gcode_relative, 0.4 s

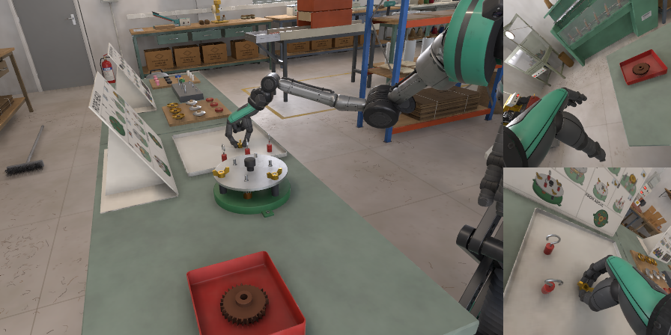R 273 -771 18, 1 0 -100, 66 -75 1, 10, tips 16 35 123, 23 60 125, 6 60 125, -10 40 59, -21 40 54. L 460 1 264, 0 0 -100, -100 0 0, 96, tips 15 12 123, 21 -106 124, 4 -106 125, -13 -107 122, -28 -104 102. Camera 891 87 468, -54 -71 -46, -77 63 -6

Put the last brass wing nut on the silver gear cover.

T1 G91 G1 X0.0 Y0.9 Z13.5 A0.0 B0.0 C0.0 S0.0
T1 M100 (ring) 0.1 0.9 -1.4
T1 M100 (little) -0.4 1.0 -1.8
